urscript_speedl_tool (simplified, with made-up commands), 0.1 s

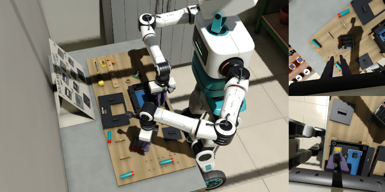R 94 1401 1132, 0 100 -1, -96 0 -28, 13. L 19 1328 824, 0 100 0, 24 0 97, 25. Base. Camera 2312, 0 76 65, 100 0 0

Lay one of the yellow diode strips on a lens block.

right: speedl(in_tool([-0.010, -0.003, 0.000, 0.00, 0.00, 0.00]), a=5)
right: rq_move(199)
left: speedl(in_tool([0.000, 0.000, 0.000, 0.00, 0.00, 0.00]), a=5)
left: rq_move(206)
set_base([0.000, 0.000, 0.00])
